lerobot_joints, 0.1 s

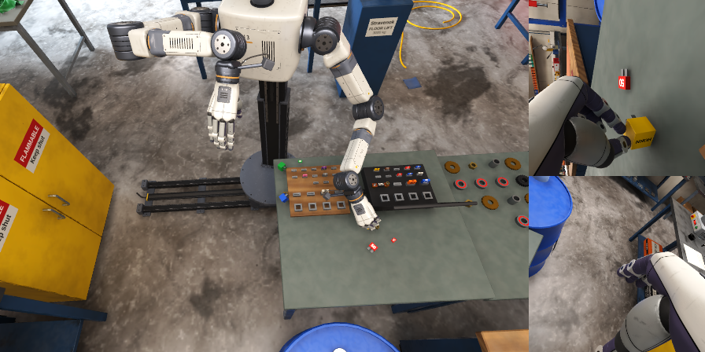R joints 113 18 -85 101 -103 93 -98, 519 18 1380, 0 0 -100, 100 0 0, 96, tips 15 -12 123, 21 106 124, 4 106 125, -13 107 122, -28 104 102. L joints 9 40 -20 85 -11 -66 27, 519 522 922, -14 63 -76, -97 -23 -1, 0, tips 15 -37 124, 16 -55 125, 6 -43 74, -10 -40 66, -21 -39 59. Torso joints 892. Base. Camera 1008 240 2019, -48 -14 -86, -22 98 -4
{"right_j1.pos": 113.0, "right_j2.pos": 17.8, "right_j3.pos": -84.5, "right_j4.pos": 100.5, "right_j5.pos": -102.9, "right_j6.pos": 93.5, "right_j7.pos": -98.2, "right_grip.pos": 100, "right_thumb_x.pos": 15.0, "right_thumb_y.pos": -12.0, "right_thumb_z.pos": 123.1, "right_index_x.pos": 21.1, "right_index_y.pos": 105.6, "right_index_z.pos": 124.2, "right_middle_x.pos": 4.0, "right_middle_y.pos": 106.3, "right_middle_z.pos": 125.3, "right_ring_x.pos": -12.5, "right_ring_y.pos": 106.7, "right_ring_z.pos": 121.6, "right_little_x.pos": -28.1, "right_little_y.pos": 104.4, "right_little_z.pos": 102.2, "left_j1.pos": 9.5, "left_j2.pos": 40.1, "left_j3.pos": -20.2, "left_j4.pos": 84.9, "left_j5.pos": -11.5, "left_j6.pos": -66.1, "left_j7.pos": 27.1, "left_grip.pos": 0, "left_thumb_x.pos": 14.7, "left_thumb_y.pos": -37.4, "left_thumb_z.pos": 124.3, "left_index_x.pos": 16.1, "left_index_y.pos": -55.2, "left_index_z.pos": 125.4, "left_middle_x.pos": 6.2, "left_middle_y.pos": -43.4, "left_middle_z.pos": 74.3, "left_ring_x.pos": -9.8, "left_ring_y.pos": -40.2, "left_ring_z.pos": 65.9, "left_little_x.pos": -21.3, "left_little_y.pos": -39.1, "left_little_z.pos": 59.4, "t1.pos": 892.1, "forward.pos": 0.0, "left.pos": 0.0, "turn_left.pos": 0.0}

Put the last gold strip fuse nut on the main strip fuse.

{"right_j1.pos": 112.9, "right_j2.pos": 17.6, "right_j3.pos": -84.6, "right_j4.pos": 100.0, "right_j5.pos": -102.9, "right_j6.pos": 93.4, "right_j7.pos": -98.5, "right_grip.pos": 100, "right_thumb_x.pos": 14.9, "right_thumb_y.pos": -12.0, "right_thumb_z.pos": 123.1, "right_index_x.pos": 21.1, "right_index_y.pos": 105.6, "right_index_z.pos": 124.3, "right_middle_x.pos": 3.9, "right_middle_y.pos": 106.3, "right_middle_z.pos": 125.3, "right_ring_x.pos": -12.6, "right_ring_y.pos": 106.7, "right_ring_z.pos": 121.6, "right_little_x.pos": -28.1, "right_little_y.pos": 104.3, "right_little_z.pos": 102.2, "left_j1.pos": 8.5, "left_j2.pos": 41.0, "left_j3.pos": -21.9, "left_j4.pos": 86.2, "left_j5.pos": -10.4, "left_j6.pos": -62.1, "left_j7.pos": 24.6, "left_grip.pos": 0, "left_thumb_x.pos": 14.9, "left_thumb_y.pos": -37.4, "left_thumb_z.pos": 124.3, "left_index_x.pos": 16.1, "left_index_y.pos": -57.5, "left_index_z.pos": 125.5, "left_middle_x.pos": 6.2, "left_middle_y.pos": -43.5, "left_middle_z.pos": 74.3, "left_ring_x.pos": -9.8, "left_ring_y.pos": -40.2, "left_ring_z.pos": 65.6, "left_little_x.pos": -21.0, "left_little_y.pos": -39.0, "left_little_z.pos": 59.4, "t1.pos": 891.6, "forward.pos": 0.0, "left.pos": -0.1, "turn_left.pos": 0.0}
